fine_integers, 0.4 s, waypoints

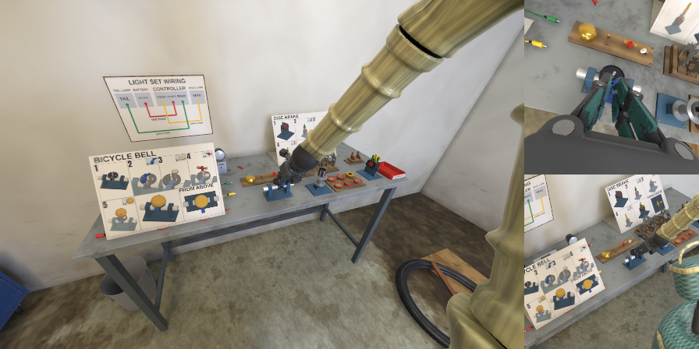R 722 -222 120, 63 7 -78, 11 -99 0, 13. Camera 138 -17 542, 82 -16 -55, -19 -98 0
72171,-22222,12010,-29197,-1662,-10393,1285

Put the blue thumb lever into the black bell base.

72254,-22065,11509,-29186,-1669,-10396,0
